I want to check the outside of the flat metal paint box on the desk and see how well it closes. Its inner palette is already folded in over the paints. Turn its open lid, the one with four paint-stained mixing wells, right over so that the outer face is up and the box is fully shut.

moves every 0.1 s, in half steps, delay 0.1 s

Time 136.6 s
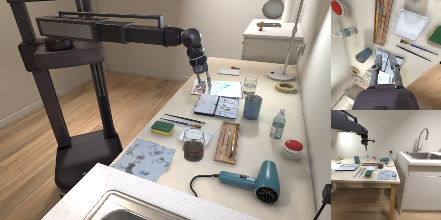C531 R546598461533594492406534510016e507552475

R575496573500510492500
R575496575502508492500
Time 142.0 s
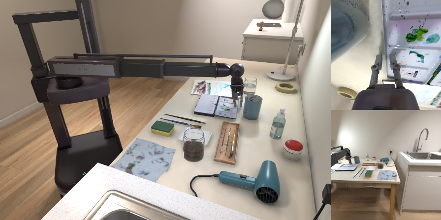C531 R597654512515599495406516532016e565606518

hold
R500500500500500500484
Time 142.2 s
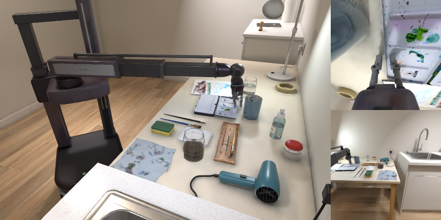C531 R597654512515599495406516532016e565606518

hold
hold
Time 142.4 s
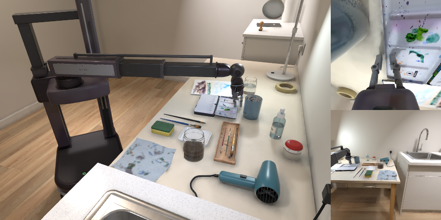C531 R597654512515599495406515532010e565606518

hold
hold
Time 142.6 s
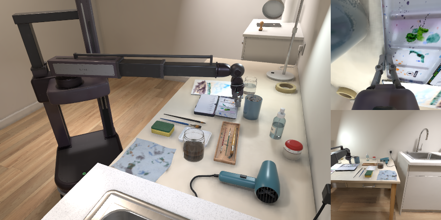C531 R597654512515599495406515532002e565606518

hold
R500498500499500498500
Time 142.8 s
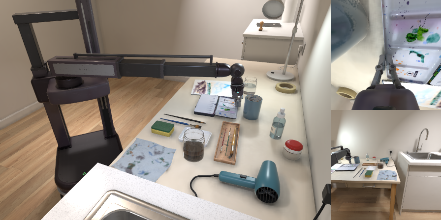C531 R597654512515599495406515532001e565606518

R500496500496500491500
R500494500494500482500
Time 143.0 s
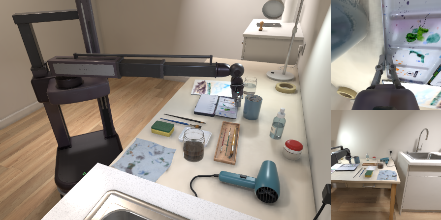C531 R597654512518598494407519532001e564606518

R498488500490500473500
R498482501489500469500
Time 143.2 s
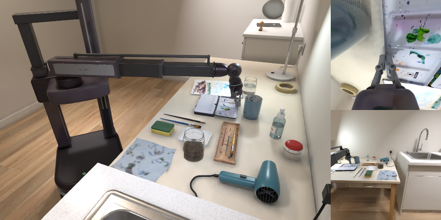C531 R597653512527596491409528531001e559606520

R496478501489500467500
R493474502488500466500
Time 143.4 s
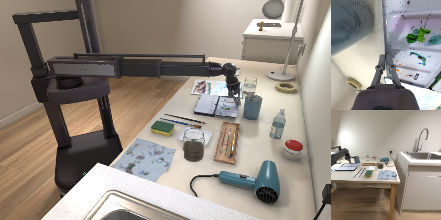C531 R597650512539591487414541530002e553606522

R493470502488500466500
R491468504489500467500
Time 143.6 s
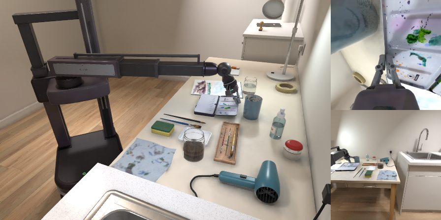C531 R596647513550585483419553528002e547606524

R486464505489500467500
R482462506489500467500
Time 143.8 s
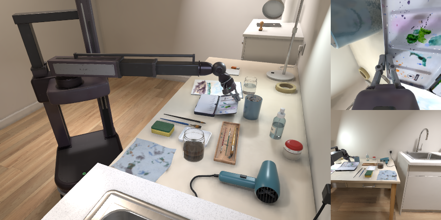C531 R595644513560577480427563525001e541606526

R478460507489500469500
R473460510489500469500
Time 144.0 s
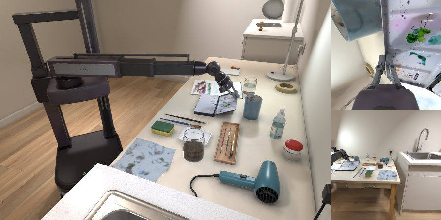C531 R593639514569569477435573522001e534606528

R466458512489500471500
R460460513490500473500
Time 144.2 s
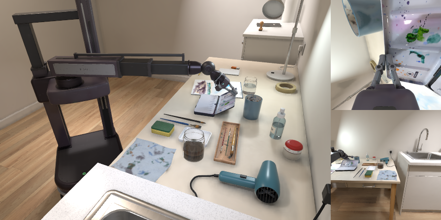C531 R589635515576559474444580519001e527606530

R453464516491500475500
R446468518493500480500
